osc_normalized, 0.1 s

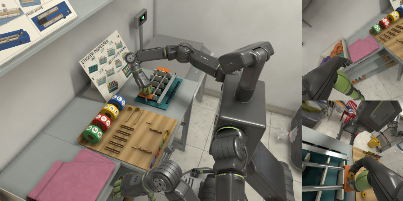R 509 -228 862, 0 -1 -100, -86 51 -1, 17, tips 14 32 124, 24 64 125, 6 64 125, -10 40 60, -21 40 54. L 311 440 1019, -1 0 -100, -100 0 1, 96, tips 15 12 123, 21 -106 124, 4 -106 125, -13 -107 122, -28 -104 102. Base. Camera 147 783 1792, 23 -70 -68, -95 -31 0

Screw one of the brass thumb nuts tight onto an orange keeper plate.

[0.001, -0.005, 0.006, -0.002, -0.005, -0.318, 0.94, 0.000, 0.000, 0.000, 0.000, 0.000, 0.000, 0.000, 0.000, 0.000, 0.000, 0.000, 0.000, -0.001, 0.004, -0.007, 0.000, 0.000, 0.000, 0.000, 0.000, 0.000, -1.00, 0.000, 0.000, 0.000, 0.000, 0.000, 0.000, 0.000, 0.000, 0.000, 0.000, 0.000, 0.000, 0.000, 0.000, 0.000, 0.000, 0.000, 0.000]
